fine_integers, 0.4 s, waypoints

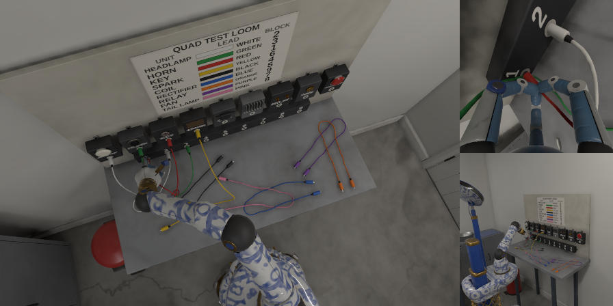R 675 314 64, 69 -1 -73, -73 0 -69, 0, tips 0 -5 130, 8 5 134, -9 4 134. Base. Camera 258 121 1225, 30 -10 -95, -31 -95 0
67524,31429,6407,-17826,17817,-7145,0,0,-469,12980,808,519,13354,-855,431,13400,0,0,0

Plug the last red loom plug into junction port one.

67766,31223,6547,-17834,17802,-7153,1355,0,770,11911,-1667,-946,10849,1622,-906,10863,-16,-5,3
